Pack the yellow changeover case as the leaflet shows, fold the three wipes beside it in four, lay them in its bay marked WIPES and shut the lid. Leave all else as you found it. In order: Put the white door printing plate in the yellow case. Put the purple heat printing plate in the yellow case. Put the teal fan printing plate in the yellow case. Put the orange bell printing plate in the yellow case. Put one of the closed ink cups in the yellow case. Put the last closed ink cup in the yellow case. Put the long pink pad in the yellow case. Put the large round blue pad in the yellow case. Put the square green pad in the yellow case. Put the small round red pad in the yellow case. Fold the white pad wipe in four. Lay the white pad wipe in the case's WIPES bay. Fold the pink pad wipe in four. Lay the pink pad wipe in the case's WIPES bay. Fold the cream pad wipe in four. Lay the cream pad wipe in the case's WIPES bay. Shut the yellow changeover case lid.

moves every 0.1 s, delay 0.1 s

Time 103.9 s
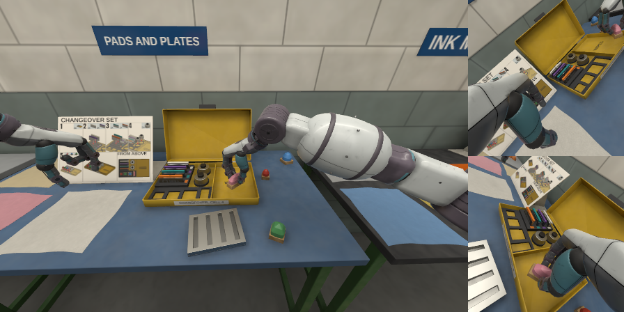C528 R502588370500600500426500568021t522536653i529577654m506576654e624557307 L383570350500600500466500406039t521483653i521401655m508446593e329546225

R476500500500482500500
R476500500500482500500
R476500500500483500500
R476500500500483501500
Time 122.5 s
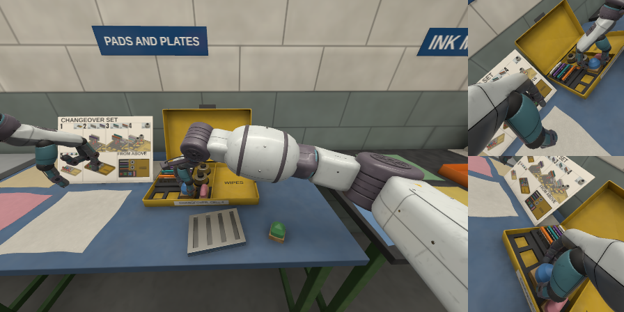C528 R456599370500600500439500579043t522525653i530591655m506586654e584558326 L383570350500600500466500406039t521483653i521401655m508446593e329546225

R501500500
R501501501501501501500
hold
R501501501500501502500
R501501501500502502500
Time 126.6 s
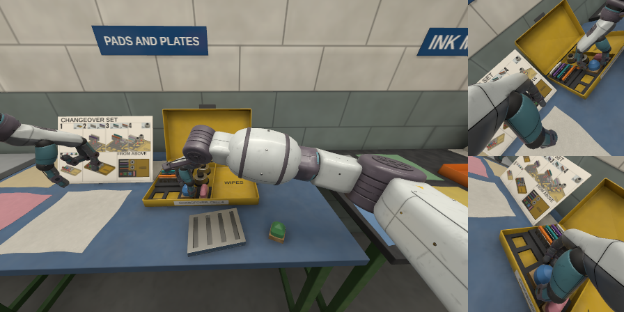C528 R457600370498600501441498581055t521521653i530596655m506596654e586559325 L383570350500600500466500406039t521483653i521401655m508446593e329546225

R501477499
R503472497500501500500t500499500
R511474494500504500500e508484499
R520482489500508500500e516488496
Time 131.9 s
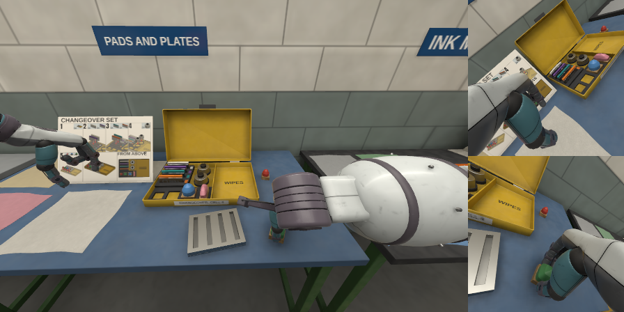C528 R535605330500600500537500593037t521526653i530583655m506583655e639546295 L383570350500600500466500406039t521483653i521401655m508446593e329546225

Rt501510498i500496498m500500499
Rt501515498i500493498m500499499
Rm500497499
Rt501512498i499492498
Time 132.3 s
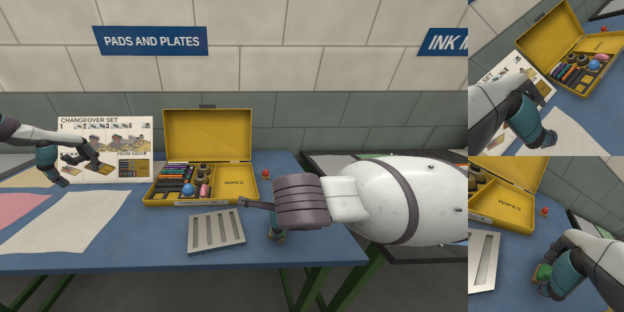C528 R535605330500600500537500593034t521529653i530584654m506584654e639546295 L383570350500600500466500406039t521483653i521401655m508446593e329546225

Rt501511498
hold
hold
R500498500
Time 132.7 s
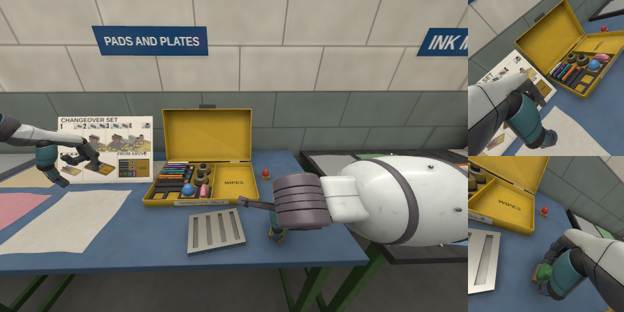C528 R535605330500600500537500593034t521529653i530584654m506584654e639546295 L383570350500600500466500406039t521483653i521401655m508446593e329546225

R500496500
R500493500
R500490500
R500481500
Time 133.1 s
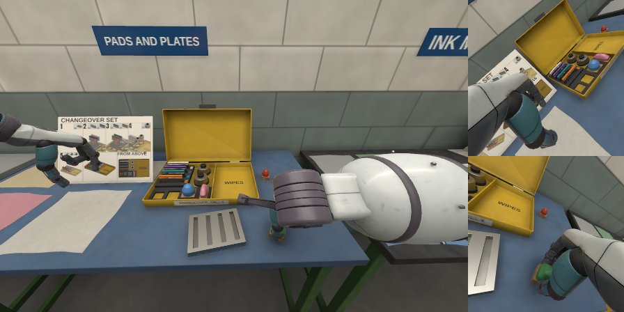C528 R535602330500600500537500593034t521529653i530584654m506584654e639544295 L383570350500600500466500406039t521483653i521401655m508446593e329546225

R500472500e499482500
R498466501e499479501
R495466502e495481504
R487474505499498500500e487485510
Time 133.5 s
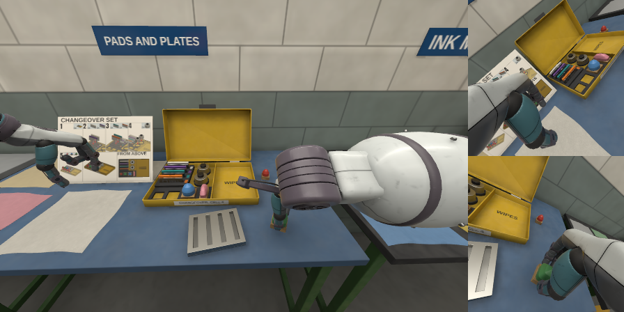C528 R534589330500600501537500593034t521529653i530584654m506584654e638537296 L383570350500600500466500406039t521483653i521401655m508446593e329546226

R479484509499497499500e482489517
R470492513500496500500e473489522
R465497515500496500500e471480522 Le499498500
R464499516500496500500e469482522
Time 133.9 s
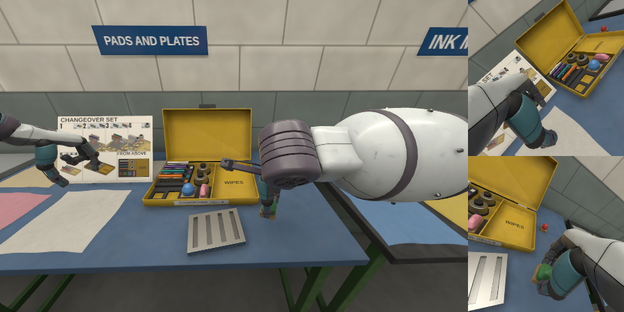C528 R522585335500600500532500595034t521529653i530584654m506584654e628530304 L383570350500600500466500406039t521483653i521401655m508446593e329545225

R464499516500495500500e469489521
R464501515500495500500e469498521
R463500515501495501500e469499519
R463500516501495501500e469500518 Le500499500
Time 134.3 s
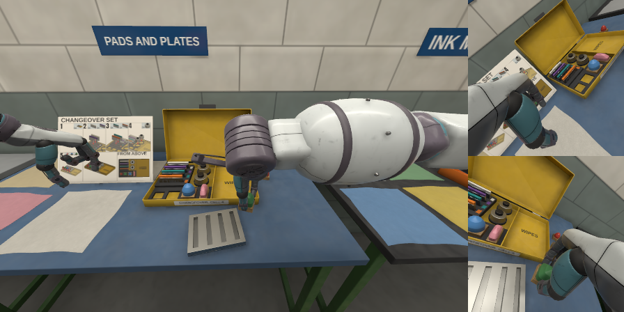C528 R509585341501600499527501596034t521529653i530584654m506584654e618528311 L383570350500600500466500406039t521483653i521401655m508446593e329545225

R464500515501495501500e469499516
R464501514500496500500e471502516
R463498516501496501500e470498514
R464500515501495501500
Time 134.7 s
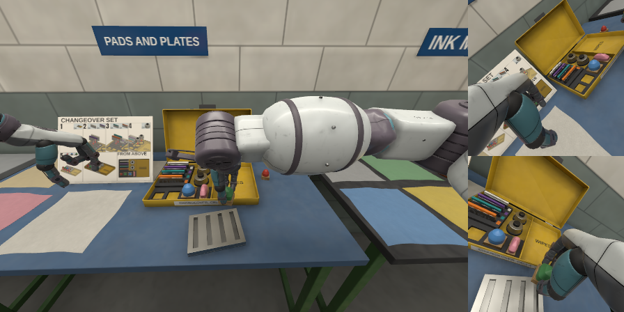C528 R493585348501600499520501598034t521529653i530584654m506584654e604528318 L383570350500600500466500406039t521483653i521401655m508446593e329545225

R464500515501495500500
R464500515500495500500
R464500516500495501500e469501510
R464500516501496501500e470499508 Le500501501
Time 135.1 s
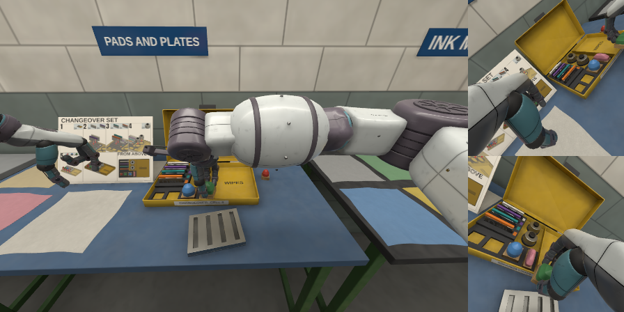C528 R476584355501600499512501599034t521529653i530584654m506584654e587527325 L383569350500600500466500406039t521483653i521401655m508446593e329545225

R464500515501496501500e469501508
R464497515501495501500e470499506
R465503514500495500500e470503506 Le500500500
R464500516501495501500t500510498e470500505
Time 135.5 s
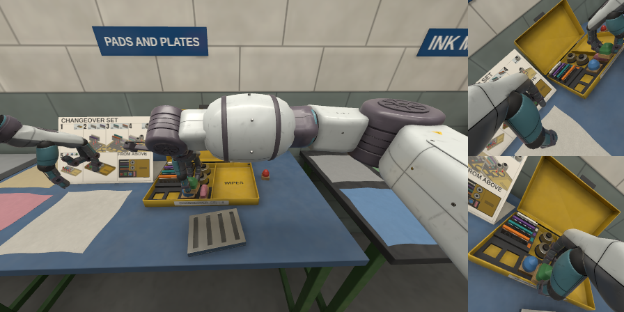C528 R462585361501600499506501600034t521529653i530584654m506584654e577529328 L383571350500600500466500406039t521483653i521401655m508446593e329546226

R464503515501495501500e468513506
R464499516501496501500
R467504514501496500500
R473510511501496500500
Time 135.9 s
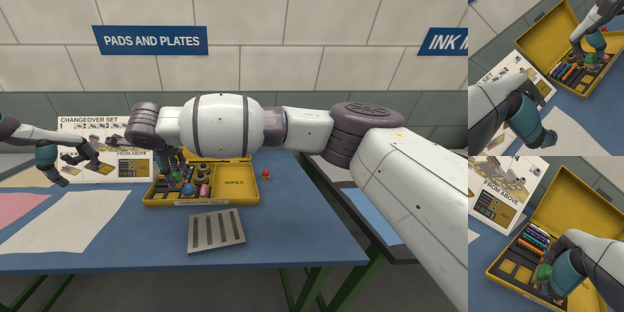C528 R445585368501600499499501600034t521529653i530583654m506584654e560531330 L383570350500600500466500406039t521483653i521401655m508446593e329545225

R481519508
R491526505501499501500
R497528502e499514501
R501524500e501512501
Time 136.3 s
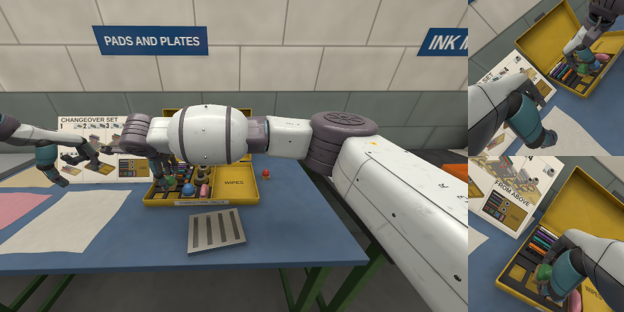C528 R440594370501600500497500600034t521529653i530583654m506584654e555537330 L383570350500600500466500406039t521483653i521401655m508446593e329545225

R501517500e503507500
R500509500
hold
R500501499
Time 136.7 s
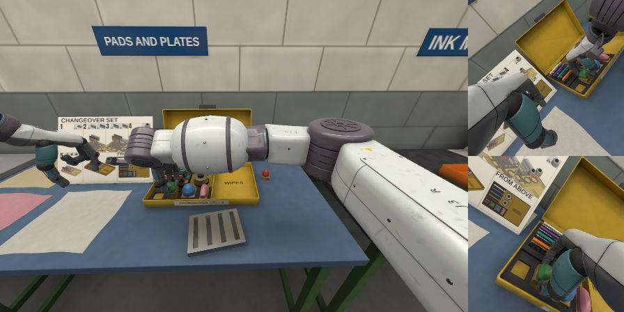C528 R440599371500600500497500600034t521529653i530583654m506584654e555539331 L383570350500600500466500406039t521483653i521401655m508446593e329545225

hold
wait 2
R501500500
R501501499
R501502499501501500500
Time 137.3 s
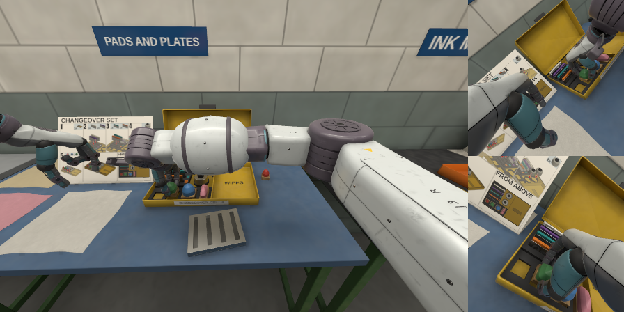C528 R440600370500600500497500600034t521529653i530583654m506584654e556539330 L383570350500600500466500406039t521483653i521401655m508446593e329545225

R501502499
R501502499
R501502500
R501501500500501500500
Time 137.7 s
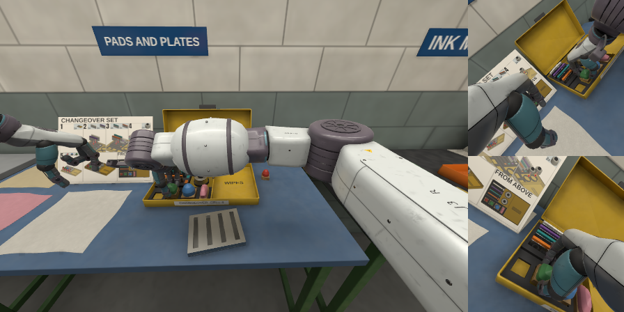C528 R440600370500600501498499600034t521529653i530583654m506584654e556539330 L383570350500600500466500406039t521483653i521401655m508446593e329545225

hold
hold
R500501500
hold
R500502500
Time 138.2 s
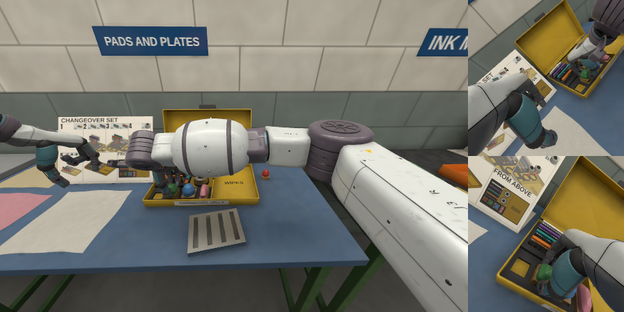C528 R441601370500600501499499600034t521529653i530583654m506584654e556540331 L383570350500600500466500406039t521483653i521401655m508446593e329545225

R500502500
R500503500
R500503500
R500503500
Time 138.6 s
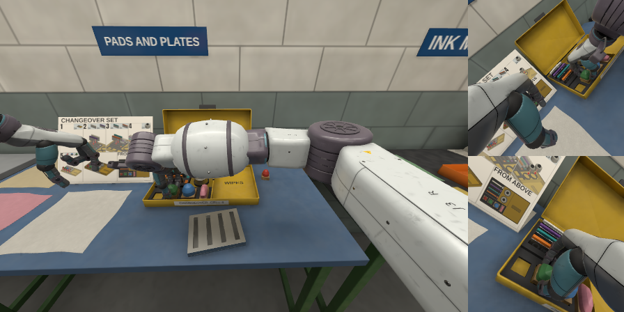C528 R441602370500600501499499600034t521529653i530583654m506584654e556540330 L383570350500600500466500406039t521483653i521401655m508446593e329545225

R500502500
R500502500
hold
hold
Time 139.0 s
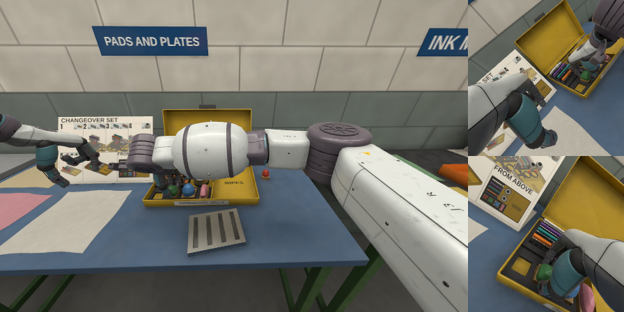C528 R441603370500600501499499600034t521529653i530583654m506584654e556541331 L383570350500600500466500406039t521483653i521401655m508446593e329545225

hold
Rt501505499i500496499m500498499
R500500501t500501500i500499500m500499500
Rt500499500i500501500m500501500
hold
Rt500499500i500501500m500502500
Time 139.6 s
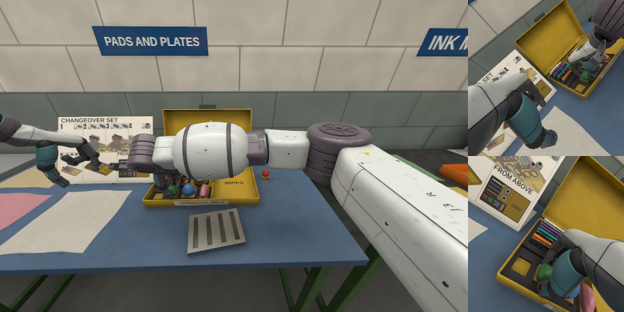C528 R441603370500600501499499600036t521528653i530584655m506584654e556541331 L383570350500600500466500406039t521483653i521401655m508446593e329545225

Ri500501500
Rt500496500i500505500m500504500
Rt500496500i500504500
Rm500503500
Rt501500500i500502500m500502500
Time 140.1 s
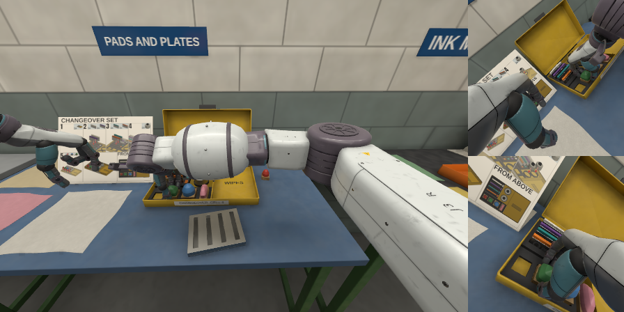C528 R441603370500600501499499600044t520524653i530589655m505588654e556541331 L383570350500600500466500406039t521483653i521401655m508446593e329545225

Rm500502500
hold
R500500501
hold
R500498501
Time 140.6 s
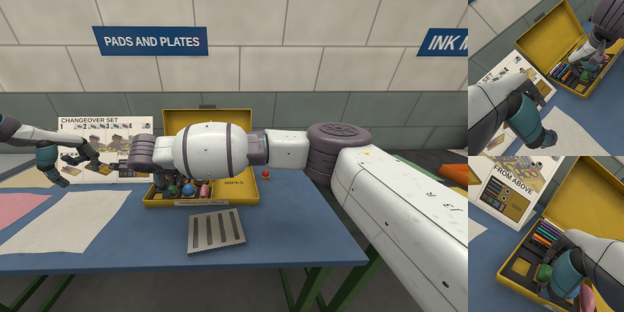C528 R441603371500600501499499600046t521524653i530591655m505591654e556541331 L383570350500600500466500406039t521483653i521401655m508446593e329545225

R500494500
R500494500
hold
R500499500
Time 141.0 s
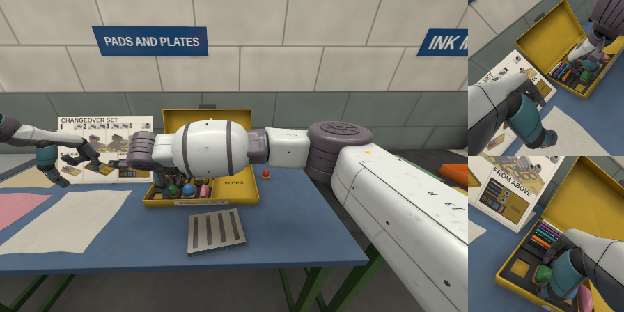C528 R441601371500600501499499600046t521524653i530591655m505591654e556541331 L383570350500600500466500406039t521483653i521401655m508446593e329545225

hold
hold
R499494500
R500487499
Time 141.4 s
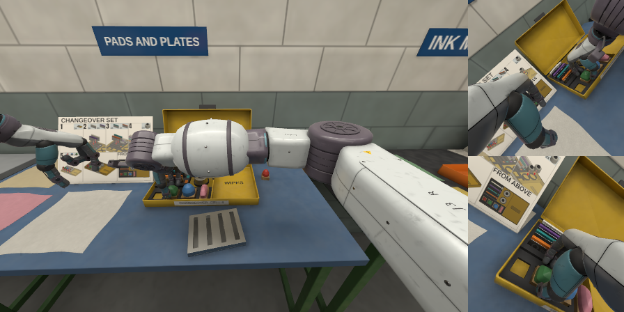C528 R441600371500600501499499600046t521524653i530591655m505591654e556540330 L383570350500600500466500406039t521483653i521401655m508446593e329545225

R500478499e501484499
R503473500
R509472503
R518479505500501499500
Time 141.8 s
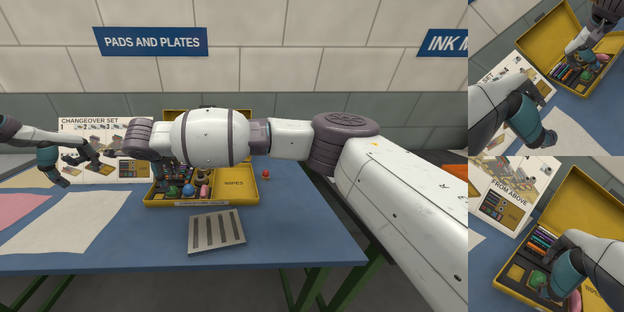C528 R442590371500600502499498600046t521524653i530591655m505591654e557535330 L383571350500600500466500406039t521483653i521401655m508446593e329545225

R528488510
R536495513500502500500e533496497
R539499514e536497496
R540500514500502500500
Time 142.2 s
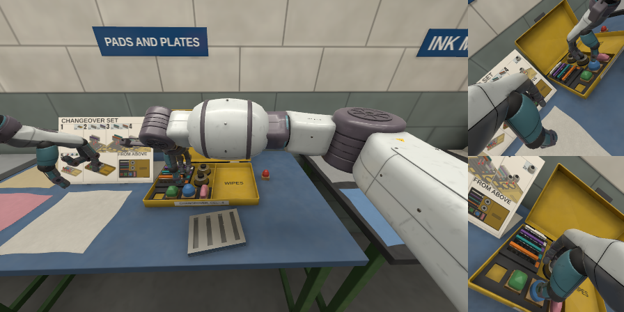C528 R454587375500600502501498600046t521524653i530591655m505591654e566533329 L383571350501600500466501406039t521483653i521401655m508446593e329545225

R540501513499502500500
R539500514499502500500
R539500514499502500500e531501493
R540500514500502500500e530499492
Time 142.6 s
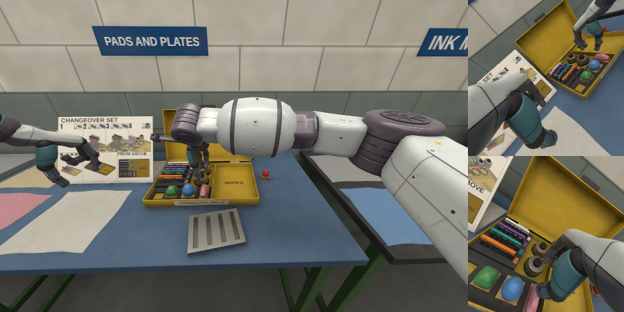C528 R470587381500600501503499600046t521524653i530591655m505591654e580534327 L383570350500600500466501406039t521483653i521401655m508446593e329545225

R540500514500503500500e530499491
R540500514e530500490
R540501514499502500500e528501490
R540500514500502500500e528501489
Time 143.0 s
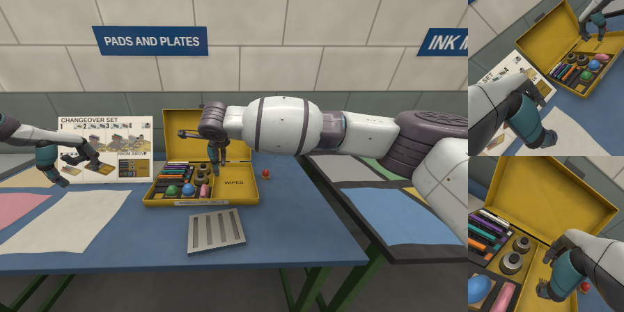C528 R490587387500600501507499600046t521524653i530591655m505591654e597533322 L383570350500600500466501406039t521483653i521401655m508446593e329545225

R540500514500502500500e529503488
R539500514500502500500e527503488
R539501514500502500500e525502488
R540499514500502500500e525501487
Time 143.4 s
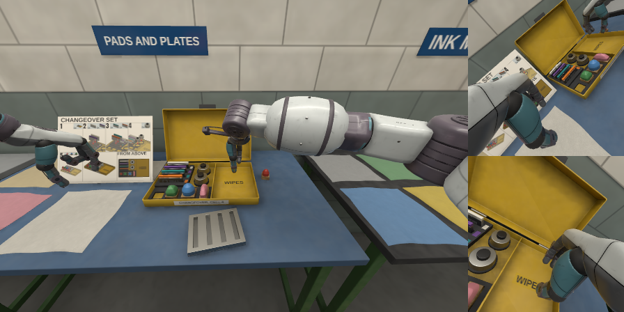C528 R504586392500600501509499600046t521524653i530591655m505591654e606534318 L383570350500600500466501406039t521483653i521401655m508446593e329545225

R540500514499502500500e524502487
R540500514500502500500e522500487
R540500514500502500500
R539500514500502500500
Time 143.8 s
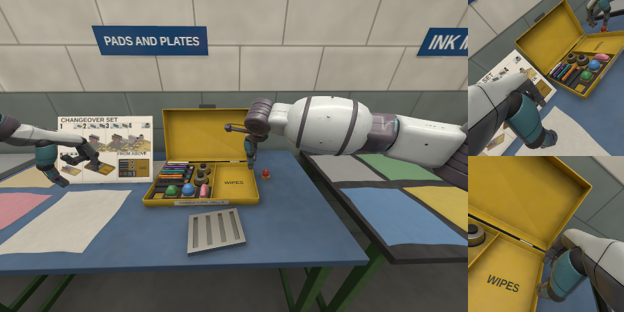C528 R523587399500600500512500599046t521524653i530591655m505591654e618535311 L383570350500600500466501406039t521483653i521401655m508446593e329545225

R537504513500502500500
R532508511500502500500
R522516508e509505494
R511522504
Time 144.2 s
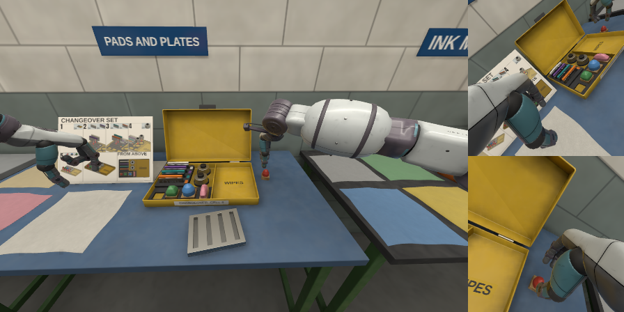C528 R536590404500600500515500599046t521524653i530591655m505591654e624538307 L383570350500600500466501406039t521483653i521401655m508446593e329545225

R505521502
R501516500
R500508500
hold
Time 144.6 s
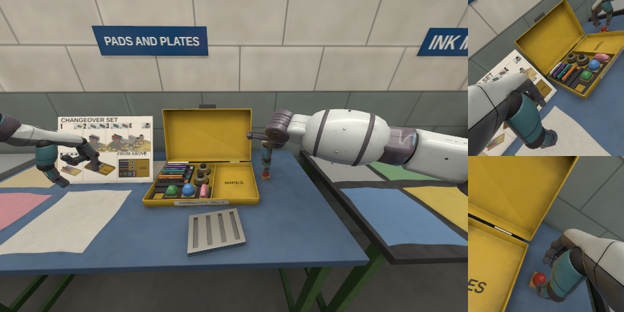C528 R538597404500600500515500599046t521524653i530591655m505591654e625540307 L383570350500600500466500406039t521483653i521401655m508446593e329545225

hold
hold
R500502499
R500504499
R500507499
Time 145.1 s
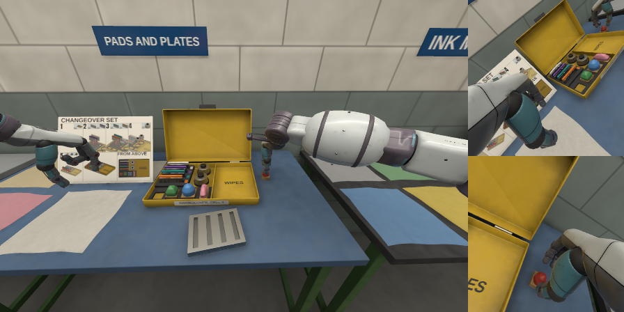C528 R538598404500600500515500599046t521524653i530591655m505591654e626541307 L383570350500600500466500406039t521483653i521401655m508446593e329545225

R500509499
R500510499
R500510499
R500511500
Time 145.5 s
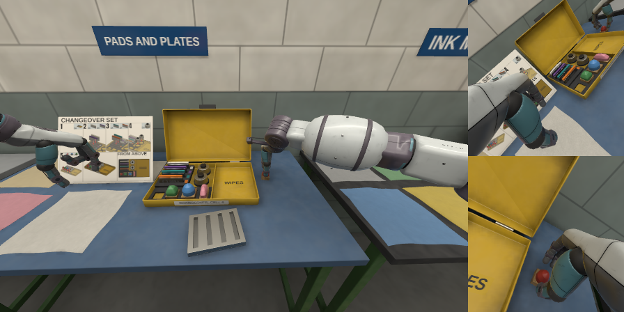C528 R538601404500600500515500599046t521524653i530591655m505591654e626543307 L383570350500600500466500406039t521483653i521401655m508446593e329545225

R500511500e500501500
R500508500
R500504500
R500503500
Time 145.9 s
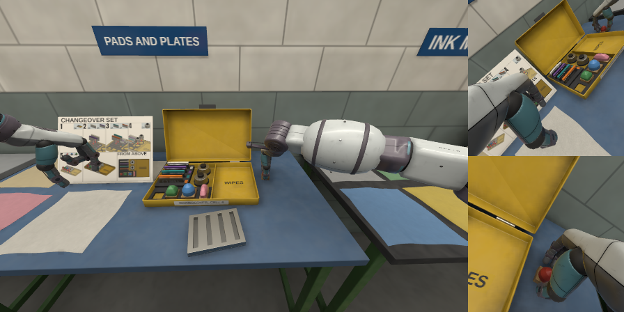C528 R538605404500600500515500599046t521524653i530591655m505591654e626544307 L383570350500600500466500406039t521483653i521401655m508446593e329545225

R500501500
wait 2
Rt500504500i500497500m500497500
Rt500505500i500495500m500495500
Rt500505500
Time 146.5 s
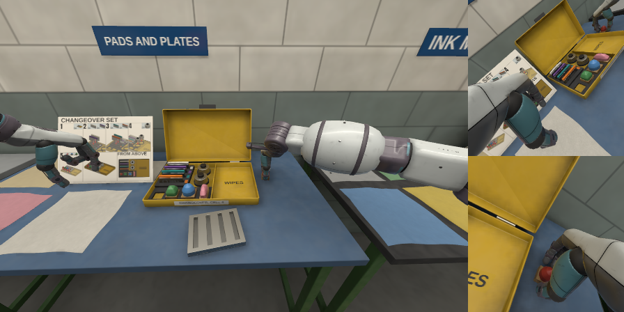C528 R538605404500600500515500599045t521525653i530590655m505591654e626544307 L383570350500600500466500406039t521483653i521401655m508446593e329545225

Rt500504500i500495500m500495500
Rt500504500i500495500m500495500
Rt500504500i500495500m500495500
Rt500504500i500495500m500495500
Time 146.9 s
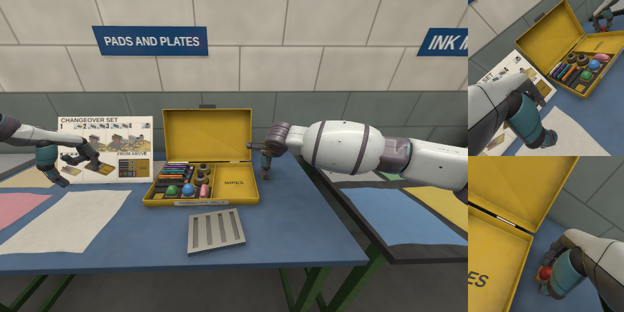C528 R538605404500600500515500599031t522531653i530583655m505583654e626544307 L383570350500600500466500406039t521483653i521401655m508446593e329545225

Rt500504500i500495500m500495500
Rt500502500i500499500m501500500
Rt500505499i500497499m500500499
Rt500506498
Rt500508498i500495499m500496499
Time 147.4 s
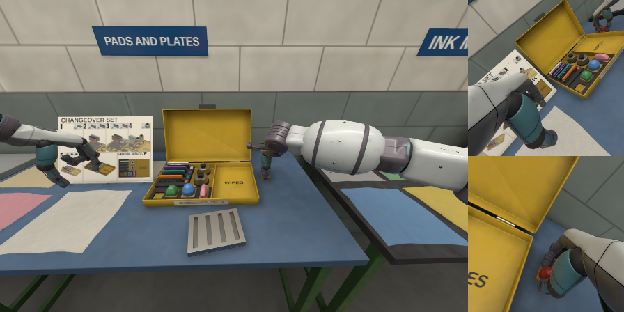C528 R538605404500600500515500599028t522533653i530581655m506582654e626544307 L383570350500600500466500406039t521483653i521401655m508446593e329545225

hold
Rt500506499
hold
R500500500
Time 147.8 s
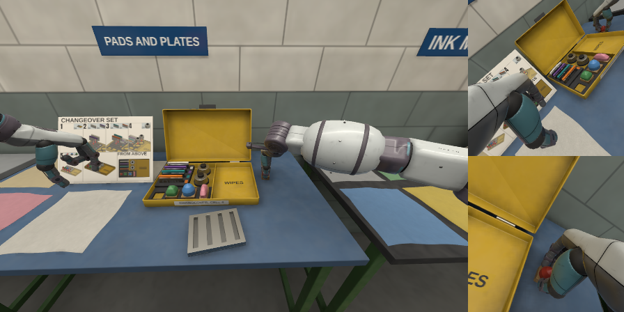C528 R538605404500600500515500599026t521534653i530580655m506581654e626544307 L383570350500600500466500406039t521483653i521401655m508446593e329545225

R500498500
R500495500
R500493500t501507499i500495499
R500486500
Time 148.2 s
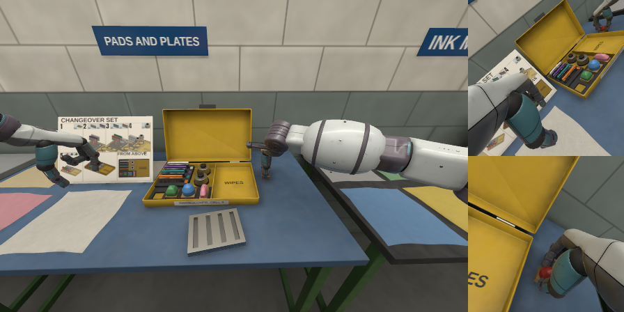C528 R538604404500600500515500599025t521534653i530580655m506580654e626544307 L383570350500600500466500406039t521483653i521401655m508446593e329545225

R500477500
R499469500t501506499
R498466499e499482500
R492469498
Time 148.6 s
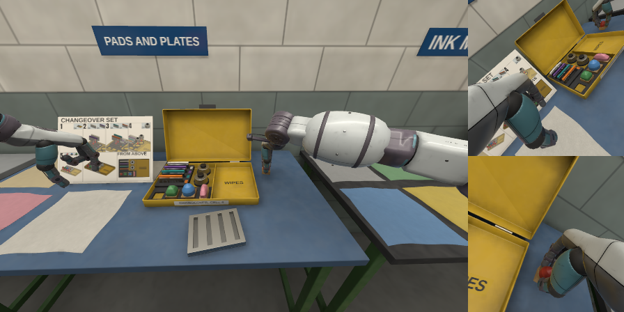C528 R537594404500600500515500599025t522535653i530579655m506580654e626538307 L383570350500600500466500406039t521483653i521401655m508446593e329545225

R483478495
R474488492500499500500
R468495491
R464498490500498499500e480495513
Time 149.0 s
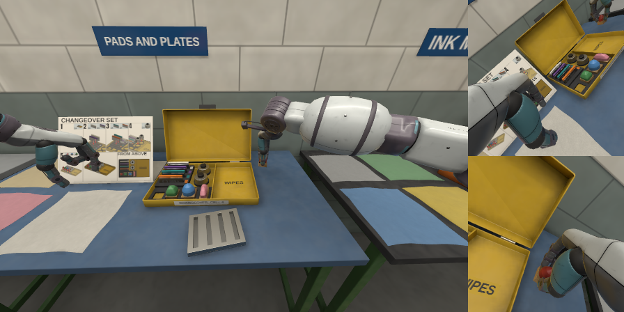C528 R529586401499600500514500599025t522534653i530579655m506580654e621536310 L383570350500600500466500406039t521483653i521401655m508446593e329545225

R463499489e479495513
R462499488500498500500e478497513
R462500488499498500500e477498513
R463500489499498500500e477496512
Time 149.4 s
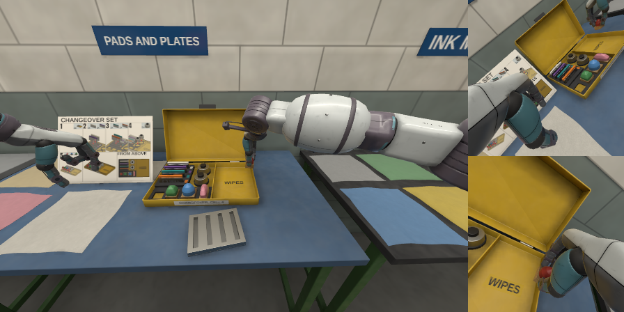C528 R514585396500600500512500599025t522534653i530579655m506580654e611534316 L383570350500600500466500406039t521483653i521401655m508446593e329545225

R463500489e476497512
R462500489500498500500e475499512
R462500488500498500500e476499511
R463499489e473497511
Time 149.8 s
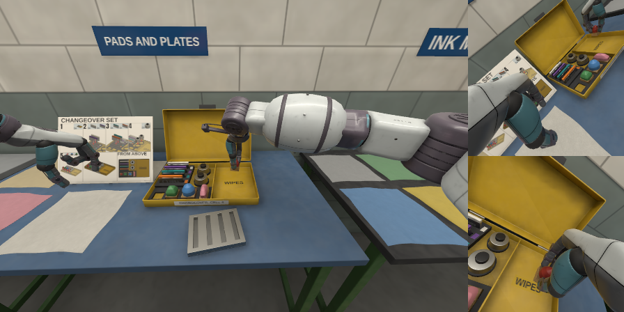C528 R498585392500600500509500600025t522534653i530579655m506580654e601533321 L383570350500600500466500406039t521483653i521401655m508446593e329545225

R463500489500499500500e474498510
R463500488500498500500e472499510
R462500488500498500500e473500509
R462499489500498500500e470499509
